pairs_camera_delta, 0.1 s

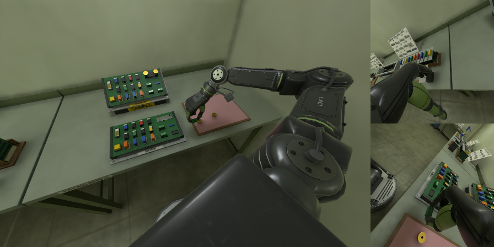R 45 -20 595, 1 64 77, -93 29 -24, 11, tips 15 29 124, 15 67 125, 7 44 68, -10 40 61, -21 39 55. L -552 142 226, 1 64 77, 74 51 -43, 96, tips 15 12 123, 21 -106 124, 4 -106 125, -13 -107 122, -28 -104 102. Base. Head -36 51. Camera 528, 0 -63 -77

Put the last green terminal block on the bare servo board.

R: position x=-60 y=+19 z=-11 rotation rx=-0.5 ry=+0.7 rz=+0.8 grip=-11 thumb thumb_x=+1 thumb_y=+10 thumb_z=-2 index index_x=+1 index_y=-11 index_z=-3 middle middle_x=+0 middle_y=+0 middle_z=-3 ring ring_x=+0 ring_y=+1 ring_z=-3 little little_x=+0 little_y=+1 little_z=-2 | L: position x=-1 y=+0 z=+1 | base forward=+0 left=+0 turn_left=+0.0
